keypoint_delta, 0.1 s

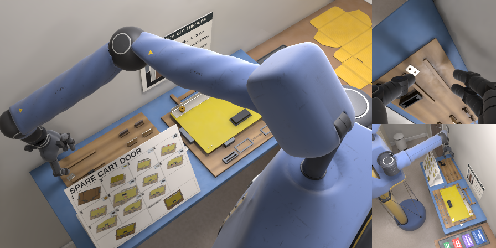R -438 1346 800, 20 96 18, -3 -18 98, 71, tips 0 -48 175, 15 46 176, -15 46 176. Base. Camera 1402, 0 81 58, 100 -1 0

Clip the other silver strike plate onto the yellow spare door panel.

R503504499489496515503506471t500513484i500488484m500488484 B500500500
